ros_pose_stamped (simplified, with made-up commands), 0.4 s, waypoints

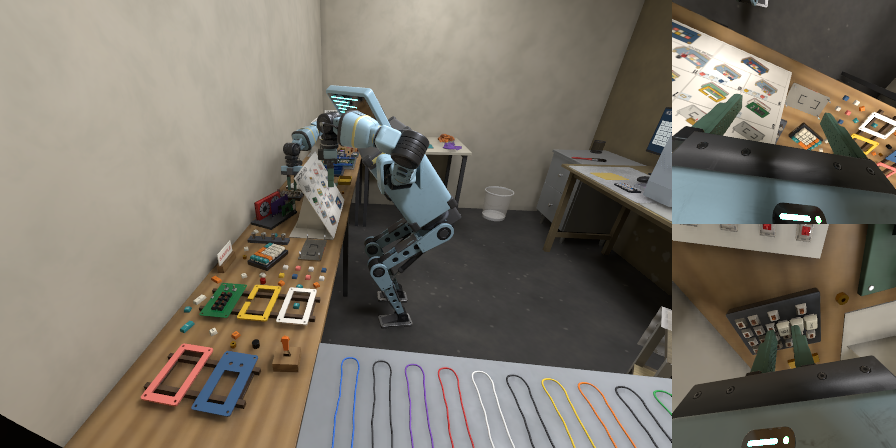R 590 -108 52, 4 20 -98, -98 22 0, 22. L 387 354 260, 0 0 -100, 0 100 0, 110. Base. Camera 406 1476 645, -3 -89 -46, -100 4 -1
right_pose: {position: {x: 0.5899, y: -0.1075, z: 0.0520}, orientation: {x: -0.621, y: 0.777, z: 0.067, w: 0.081}}
right_gripper: {position: 0.0216}
left_pose: {position: {x: 0.3867, y: 0.3543, z: 0.2605}, orientation: {x: -0.001, y: 1.000, z: 0.000, w: 0.000}}
left_gripper: {position: 0.1100}
base: {forward: 0.0000, left: 0.0000, turn_left: 0.000}

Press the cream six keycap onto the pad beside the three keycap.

right_pose: {position: {x: 0.5895, y: -0.1067, z: 0.0560}, orientation: {x: -0.625, y: 0.781, z: 0.002, w: 0.000}}
left_pose: {position: {x: 0.3867, y: 0.3551, z: 0.2602}, orientation: {x: -0.001, y: 1.000, z: 0.000, w: 0.000}}
base: {forward: -0.0002, left: 0.0000, turn_left: 0.000}
